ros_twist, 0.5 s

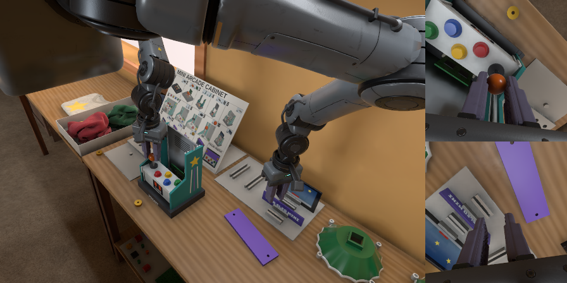R 403 -308 141, 0 0 -100, -90 44 0, 25. L 233 65 153, 1 0 -100, -48 87 0, 26. Base. Camera -122 -534 728, 58 55 -60, 71 -70 6

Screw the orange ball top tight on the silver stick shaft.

right_twist: {linear: {x: 0.000, y: 0.000, z: 0.000}, angular: {x: 0.00, y: 0.00, z: 0.00}}
right_gripper: {position: 0.025}
left_twist: {linear: {x: 0.001, y: 0.000, z: 0.001}, angular: {x: -0.01, y: 0.00, z: 1.89}}
left_gripper: {position: 0.041}
cmd_vel: {linear: {x: 0.000, y: 0.000}, angular: {z: 0.000}}
